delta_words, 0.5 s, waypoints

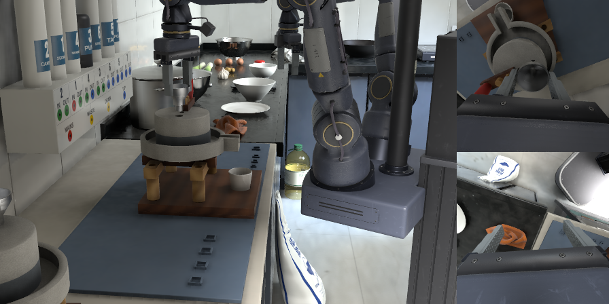R 198 324 1956, 0 100 0, 29 0 -96, 110. L -120 272 1359, -1 100 0, -60 0 -80, 55. Base. Camera 565, 0 30 95, 100 0 0

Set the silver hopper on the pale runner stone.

R right 0 tipaway 0 L down 7 cw 1 tipright 1 close 7 B500500500
